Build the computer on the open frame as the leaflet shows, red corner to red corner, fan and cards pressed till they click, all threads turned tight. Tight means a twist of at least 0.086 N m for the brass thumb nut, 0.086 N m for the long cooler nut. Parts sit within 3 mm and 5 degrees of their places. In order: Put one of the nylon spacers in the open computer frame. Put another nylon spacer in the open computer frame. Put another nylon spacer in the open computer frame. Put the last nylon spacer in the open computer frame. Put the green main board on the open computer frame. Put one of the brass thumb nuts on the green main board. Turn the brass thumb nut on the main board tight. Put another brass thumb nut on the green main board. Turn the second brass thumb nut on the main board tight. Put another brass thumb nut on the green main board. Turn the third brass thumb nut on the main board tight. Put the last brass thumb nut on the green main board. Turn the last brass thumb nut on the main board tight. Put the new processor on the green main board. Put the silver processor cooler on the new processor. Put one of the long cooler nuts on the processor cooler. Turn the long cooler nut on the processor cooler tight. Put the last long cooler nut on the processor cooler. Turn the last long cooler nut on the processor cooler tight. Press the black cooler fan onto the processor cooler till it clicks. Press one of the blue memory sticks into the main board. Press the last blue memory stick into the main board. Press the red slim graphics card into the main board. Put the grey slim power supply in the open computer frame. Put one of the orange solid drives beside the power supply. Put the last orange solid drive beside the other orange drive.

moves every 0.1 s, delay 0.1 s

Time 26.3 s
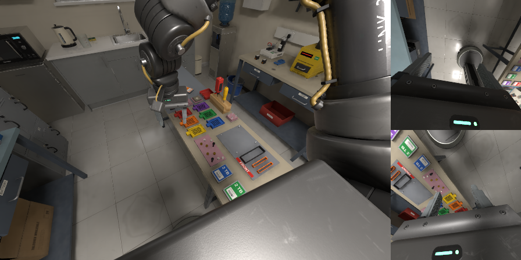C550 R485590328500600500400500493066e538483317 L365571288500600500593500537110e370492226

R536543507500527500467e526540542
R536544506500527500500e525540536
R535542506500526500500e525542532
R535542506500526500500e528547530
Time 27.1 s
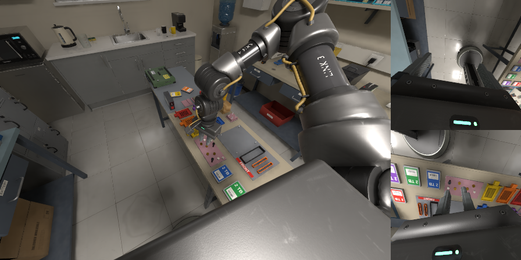C550 R516628333500600500426500567026e563520346 L365572288500600500593500537110e370492226

R535542506500526500500e535549507
R534543506500526500500e537550503
R532542506500524500500e536547499
R529541505500522500500
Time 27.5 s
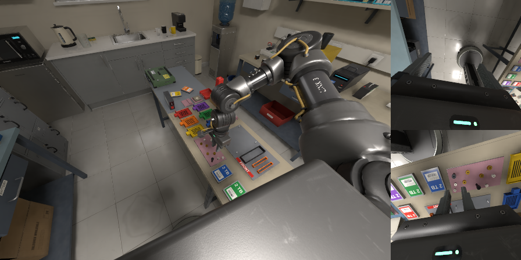C550 R531646336500600500457500590026e578541350 L365571288500600500593500537110e370492226

R526541504501519500500
R520536503501515500500
R515532502500512500500
R509522502500507500500e511522495
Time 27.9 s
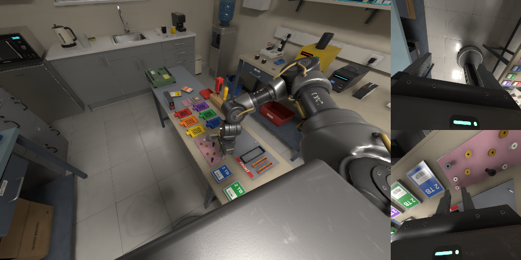C550 R541663338500600500482500598026e589557348 L365571288500600500593500537110e370492226

R506513501500504500500e510517495
R503506500
hold
R499500500
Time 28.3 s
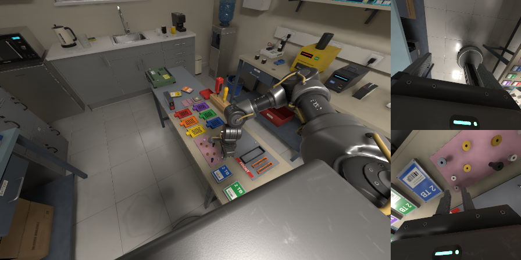C550 R543669338500600500488500599026e593564346 L365572288500600500593500537110e370492226

R499499500
hold
hold
R500501500
R500504500
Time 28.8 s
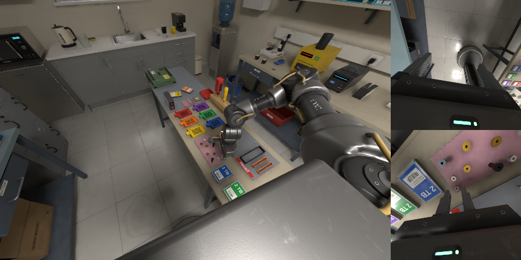C550 R543669338500600500487500599026e593564346 L365572288500600500593500537110e370492226

R500508501
R500510501
R500511501
R500512500
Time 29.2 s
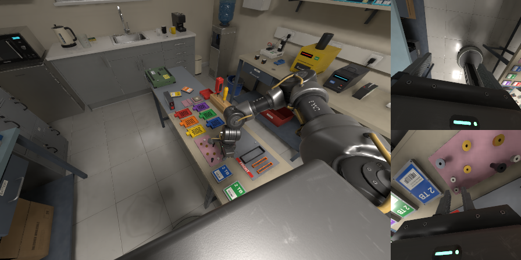C550 R543671338500600500487500599026e592566346 L365572288500600500593500537110e370492226

R500509500
R500505500
R500502500
hold
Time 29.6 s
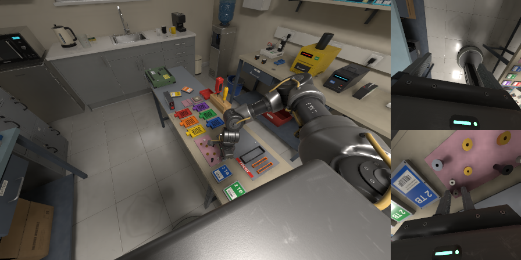C550 R543675338500600500487500599026e591569346 L365572288500600500593500537110e370492226

hold
R500500500500500500483
hold
hold
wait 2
